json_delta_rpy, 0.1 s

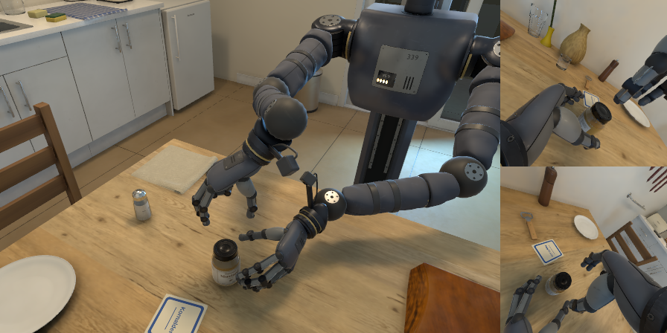R 720 -170 162, 0 0 -100, 63 -78 0, 71, tips 15 3 124, 24 90 125, 6 90 125, -10 40 65, -21 39 57. L 723 -132 66, 47 -81 -34, -87 -50 0, 89, tips 15 5 124, 21 -99 126, 4 -99 126, -12 -99 122, -28 -98 106. Camera 1125 110 625, -71 -41 -58, -51 86 1

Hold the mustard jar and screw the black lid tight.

{"right": {"position": {"x": -1.7, "y": -0.5, "z": 4.2}, "little": {"little_x": -0.4, "little_y": -0.1, "little_z": 1.5}}, "left": {"position": {"x": -7.2, "y": 11.6, "z": 6.9}}}
